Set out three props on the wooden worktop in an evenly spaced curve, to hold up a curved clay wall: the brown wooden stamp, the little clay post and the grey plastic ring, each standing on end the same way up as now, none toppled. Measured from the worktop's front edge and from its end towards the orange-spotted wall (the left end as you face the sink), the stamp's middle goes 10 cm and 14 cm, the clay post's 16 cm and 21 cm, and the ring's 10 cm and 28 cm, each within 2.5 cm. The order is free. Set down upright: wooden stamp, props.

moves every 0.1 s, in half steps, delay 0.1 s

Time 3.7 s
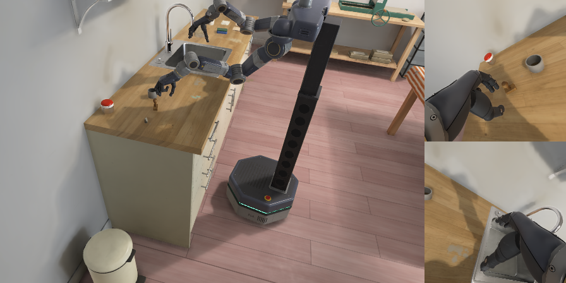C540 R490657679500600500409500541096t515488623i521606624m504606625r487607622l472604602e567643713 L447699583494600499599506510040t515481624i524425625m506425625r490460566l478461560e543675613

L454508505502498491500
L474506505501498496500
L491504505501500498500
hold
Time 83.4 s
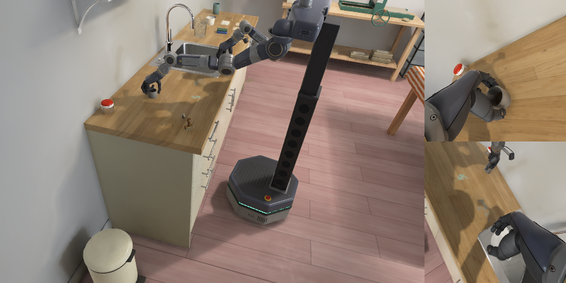C540 R533693693497600509404500472031t515523625i524570625m506570625r490540566l478539559e620685719 L428716617500600500599500514051t515487625i524421625m506421625r490460566l479461559e532664611

Lt500501500i500505500m500505500
Lt500498500i500501500m500501500r500500499
Lt500494500i500501500r500500497l500500498
hold
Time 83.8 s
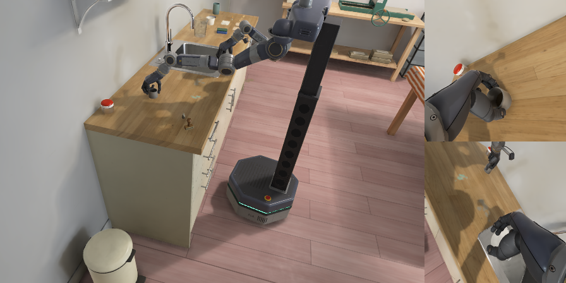C540 R533693693497600509404500472031t515523625i524570625m506570625r490540566l478539559e620685719 L428716617500600500599500514049t515488625i524424626m506424625r490460566l479461559e532664611

Lt500493499i499502499m500502499r500500497l500500497
Li499504499m500503499r500500497
Ll500499498
Lr500499498l500499498
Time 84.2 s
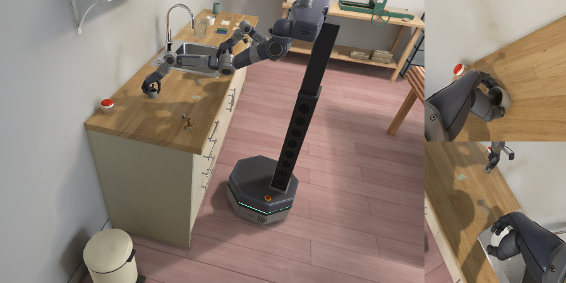C540 R533693693497600509404500472031t515523625i524570625m506570625r490540566l478539559e620685719 L428716617500600500599500514048t515486624i524423625m506423625r490460562l479461556e532664611

L504486499
L505472496
L518456491
L538448481e526514524
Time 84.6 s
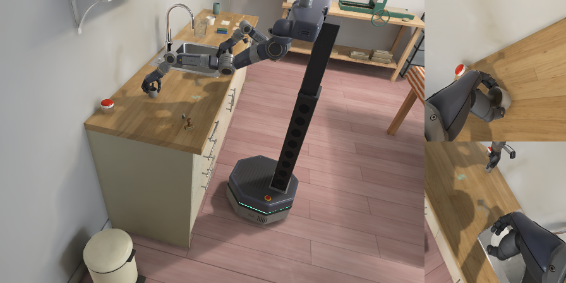C540 R533693693497600509404500472031t515523625i524570625m506570625r490540566l478539559e620685719 L428713616500600500599500514048t515486624i524423625m506423625r490459560l479460554e534665613

L565464465500498500500
L588486452
L597496447
L597498447
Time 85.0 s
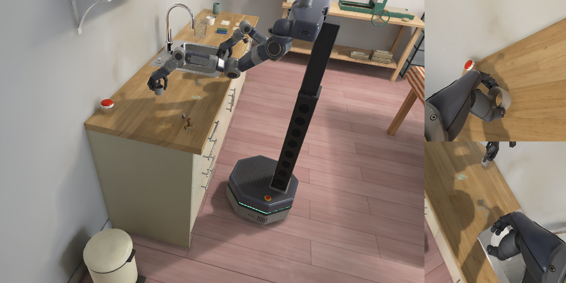C540 R533693693497600509404500472031t515523625i524570625m506570625r490540566l478539559e620685719 L441706610499600500599501515048t515486624i524423625m506423625r490459560l479460554e543673616

L597500447
L596502445501498498500
L596502445e562542478
L597500447
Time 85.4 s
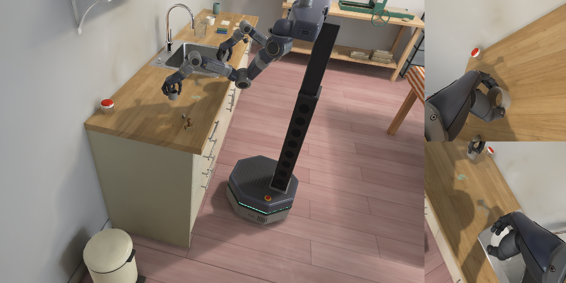C540 R533693693497600509404500472031t515523625i524570625m506570625r490540566l478539559e620685719 L462706598499600500599501515048t515486624i524423625m506423625r490459560l479460554e558685612

L597500447
L599502446499498498500
L595508447
L586516452
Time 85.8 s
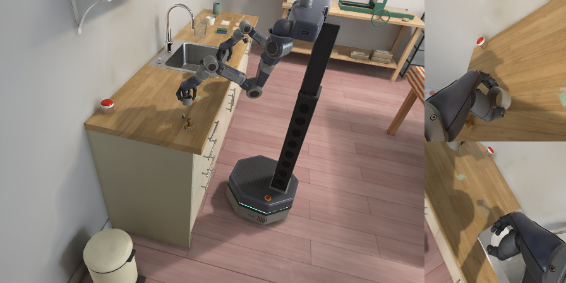C540 R533693693497600509404500472031t515523625i524570625m506570625r490540566l478539559e620685719 L485706585499600500599501516048t515486624i524423625m506423625r490459560l479460554e579696598

L559532466
L528546483
L509540495
L502526499
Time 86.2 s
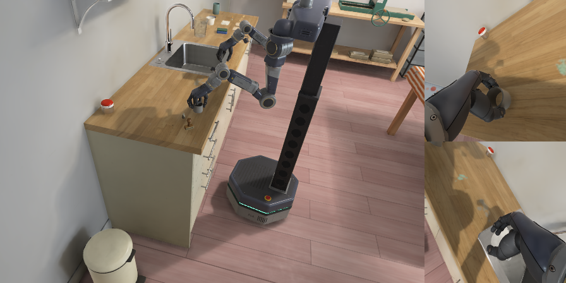C540 R533693693497600509404500472031t515523625i524570625m506570625r490540566l478539559e619685719 L495713579500600500599500516048t515486624i524423625m506423625r490459560l479460554e590698586

L502512499
hold
hold
Lt501496500i500502500m500502500
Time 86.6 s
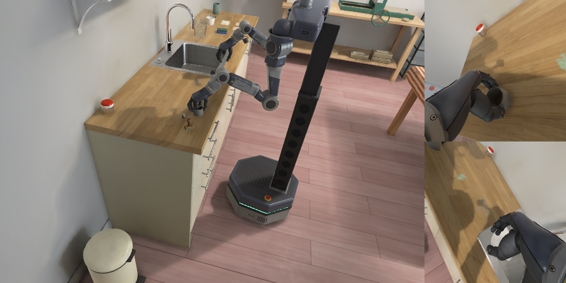C540 R533693693497600509404500472031t515523625i524570625m506570625r490540566l478539559e619685719 L496716579500600500599500516048t515486624i524423625m506423625r490459560l479460554e592698583

Lt500499500i500501500m500501500
Lt500501500i500499500m500499500
Lt500502500i500498500m500498500
Lt500503500i500496500m500496500
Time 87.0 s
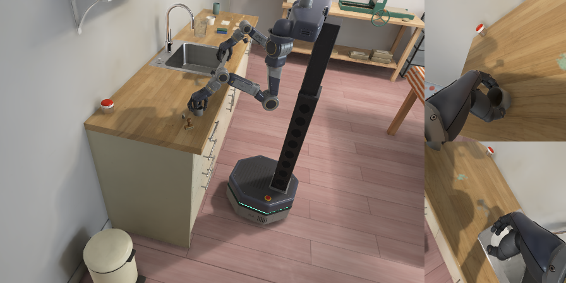C540 R533693693497600509404500472031t515523625i524570625m506570625r490540566l478539559e619685719 L496716579500600500599500516049t515487624i524423625m506423625r490459560l479460554e592698583

Lt500504500i500496500m500495500
Lt500505500i500494500m500494500r500500502l500500502
Lt500503500i500495500m500495500r500501503
Ll500500503
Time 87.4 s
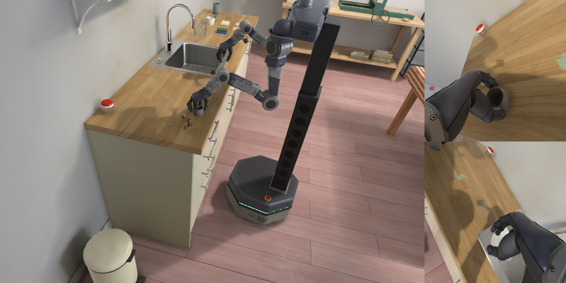C540 R533693693497600509404500472031t515523625i524570625m506570625r490540566l478539559e619685719 L496716579500600500599500516060t515492624i524417625m506416625r490459562l478460556e592698583

Lr500500502
L502498499t500503500i500496500m500497500r500500502l500500502
L502486499m500497500
L502470499r500500502l500501501
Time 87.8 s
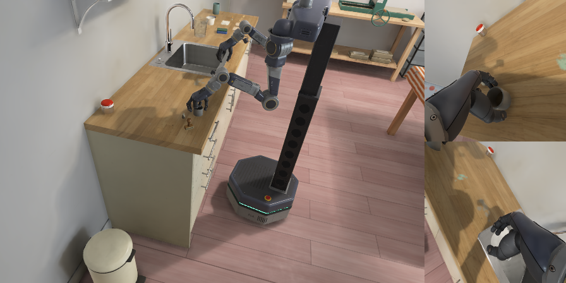C540 R533693693497600509404500472031t515523625i524570625m506570625r490540566l478539559e619685719 L496715579500600500599500516067t515494624i524412625m506412625r491460565l478460558e591698584

L504448499l501501501
L509430495500498500500
L525424485499494504500
L541428476496490509500
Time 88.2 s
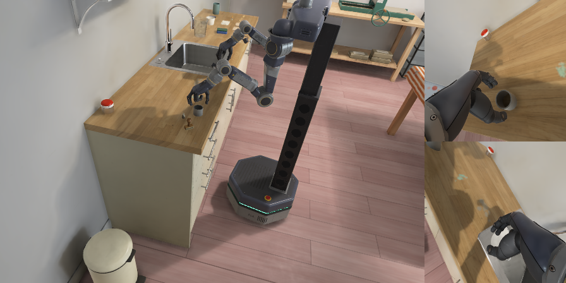C540 R533693693497600509404500472031t515523625i524570625m506570625r490540566l478539559e619685719 L498701578498600500598502518069t515495624i524411625m506412625r491460566l479461559e585697592

L551438468496488509500
L553446468498488509500
L541460476498490509500
L525476486497494505500
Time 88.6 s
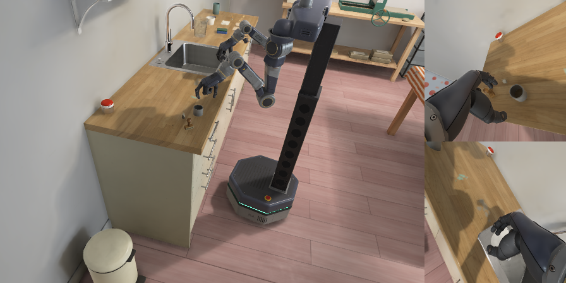C540 R533693693497600509404500472031t515523625i524570625m506570625r490540566l478539559e619685719 L508689571491600498596510527069t515495624i524411625m506412625r491460566l479461559e588698587

L511488495
L503496497
hold
hold
